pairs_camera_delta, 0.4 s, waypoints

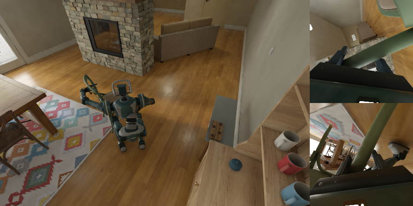R -389 180 2368, -79 60 11, 60 80 -8, 61. L -884 -258 2152, 66 -46 59, -44 41 80, 82. Base. Camera 2033, 0 -73 -69

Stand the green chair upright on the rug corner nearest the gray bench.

R: position x=-5 y=-5 z=-5 rotation rx=+4.6 ry=-1.9 rz=+0.6 grip=-34 | L: position x=+5 y=-7 z=-9 rotation rx=-4.7 ry=+5.4 rz=-4.2 grip=-11 | base forward=+36 left=+44 turn_left=+5.8
